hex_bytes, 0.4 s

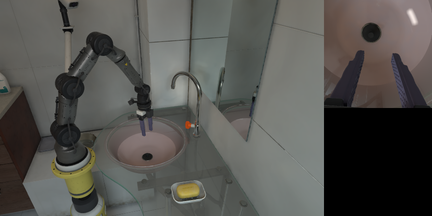R -90 669 921, 4 100 0, 61 -3 79, 44. Camera 1516, -1 50 86, 100 2 0

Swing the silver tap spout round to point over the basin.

7F6A1B3C96A86BB7BB596
